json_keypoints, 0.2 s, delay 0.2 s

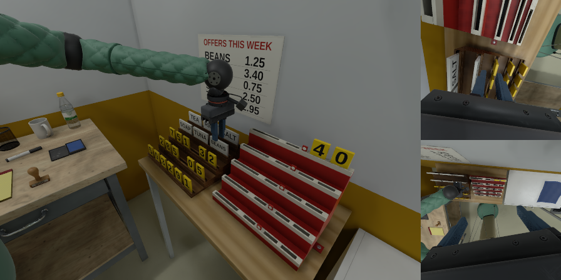R 654 -230 678, 0 0 -100, 0 -100 0, 110. L 700 21 136, 0 0 -100, -95 30 0, 22. Camera 199 -256 474, 72 45 -53, 51 -86 -3
{"right": {"points": [653.9, -229.8, 797.9, 653.6, -164.8, 677.9, 653.6, -294.8, 677.9]}, "left": {"points": [699.8, 21.1, 255.9, 679.9, 27.5, 135.9, 719.7, 14.9, 135.9]}}

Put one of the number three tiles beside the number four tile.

{"right": {"points": [653.7, -229.6, 798.0, 653.4, -164.6, 678.1, 653.4, -294.6, 678.0]}, "left": {"points": [701.5, 87.7, 214.4, 681.4, 94.3, 94.5, 721.2, 81.8, 94.3]}}
